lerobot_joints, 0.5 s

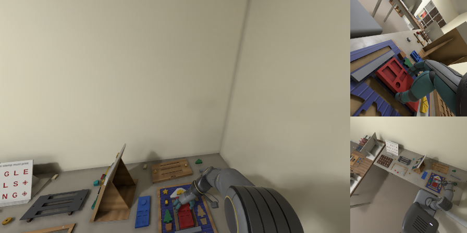R joints 7 6 -6 129 47 63 -133, 353 46 33, 5 6 -100, 0 100 6, 53, tips 13 7 105, 20 73 105, 6 73 105. Torso joints 414. Base. Camera 31 143 643, 91 -15 -39, -17 -99 0
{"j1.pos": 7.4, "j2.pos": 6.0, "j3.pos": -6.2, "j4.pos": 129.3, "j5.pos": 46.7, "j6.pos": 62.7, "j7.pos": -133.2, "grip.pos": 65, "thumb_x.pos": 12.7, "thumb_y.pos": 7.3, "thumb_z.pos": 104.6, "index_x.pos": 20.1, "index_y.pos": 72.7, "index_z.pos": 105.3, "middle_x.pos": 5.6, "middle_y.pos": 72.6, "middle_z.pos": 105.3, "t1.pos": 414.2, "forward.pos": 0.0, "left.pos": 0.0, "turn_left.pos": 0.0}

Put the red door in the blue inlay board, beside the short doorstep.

{"j1.pos": 7.9, "j2.pos": 5.2, "j3.pos": -6.4, "j4.pos": 131.2, "j5.pos": 48.3, "j6.pos": 60.8, "j7.pos": -137.0, "grip.pos": 47, "thumb_x.pos": 13.6, "thumb_y.pos": 27.0, "thumb_z.pos": 102.6, "index_x.pos": 19.5, "index_y.pos": 63.8, "index_z.pos": 105.2, "middle_x.pos": 5.2, "middle_y.pos": 62.6, "middle_z.pos": 104.3, "t1.pos": 414.3, "forward.pos": 0.1, "left.pos": -0.3, "turn_left.pos": 0.0}
